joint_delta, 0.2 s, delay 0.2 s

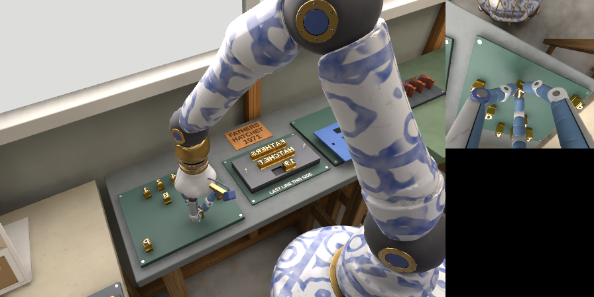R joints -5 22 3 122 3 34 -57, 444 61 40, 3 5 -100, 47 88 5, 14, tips 0 -13 146, 14 6 147, -15 8 146. Torso joints 528. Base. Camera 89 346 665, 49 -53 -69, -78 -63 -6

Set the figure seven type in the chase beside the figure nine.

R477435419545520504731486t500507497i488494493m512494493 B500500500
